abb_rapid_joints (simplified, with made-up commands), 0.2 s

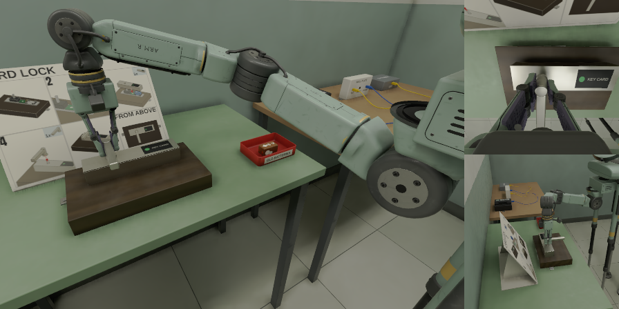R joints -4 105 -82 62 -80 104 -106, 727 372 944, 0 0 -100, -9 -100 1, 19. Torso joints 580. Base. Camera 142 446 1239, 68 -52 -53, -60 -80 2
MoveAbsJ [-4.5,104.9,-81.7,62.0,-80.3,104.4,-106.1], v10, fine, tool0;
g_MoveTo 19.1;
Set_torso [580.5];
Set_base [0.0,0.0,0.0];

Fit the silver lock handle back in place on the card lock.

MoveAbsJ [-4.2,104.1,-82.2,62.7,-80.6,103.6,-105.8], v40, fine, tool0;
g_MoveTo 1.5;
